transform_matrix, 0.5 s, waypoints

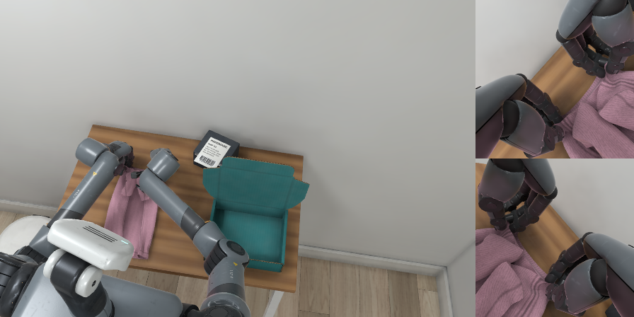R 649 124 21, 1 0 -100, 90 43 1, 0, tips 17 44 121, 24 58 124, 6 56 124, -13 53 121. L 637 239 21, 0 0 -100, -98 18 0, 0, tips 17 -43 121, 24 -57 125, 6 -56 124, -13 -52 121. Base. Camera -161 -246 1323, 59 8 -81, 24 -97 8
right matrix: -0.431 0.902 0.009 0.649 0.902 0.431 -0.002 0.124 -0.006 0.008 -1.000 0.021; gripper: 0.000; thumb: 0.017 0.044 0.121; index: 0.024 0.058 0.124; middle: 0.006 0.056 0.124; ring: -0.013 0.053 0.121
left matrix: -0.178 -0.984 0.003 0.637 -0.984 0.178 -0.004 0.239 0.003 -0.004 -1.000 0.021; gripper: 0.000; thumb: 0.017 -0.043 0.121; index: 0.024 -0.057 0.125; middle: 0.006 -0.056 0.124; ring: -0.013 -0.052 0.121
base: 0.000 0.000 0.000

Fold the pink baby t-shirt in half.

right matrix: -0.428 0.901 0.071 0.635 0.904 0.428 0.013 0.121 -0.019 0.069 -0.997 0.046; thumb: 0.021 0.063 0.112; index: 0.023 0.042 0.118; middle: 0.006 0.050 0.121
left matrix: -0.176 -0.982 0.063 0.621 -0.984 0.177 0.006 0.240 -0.017 -0.061 -0.998 0.046; thumb: 0.020 -0.062 0.112; index: 0.023 -0.041 0.118; middle: 0.006 -0.050 0.121
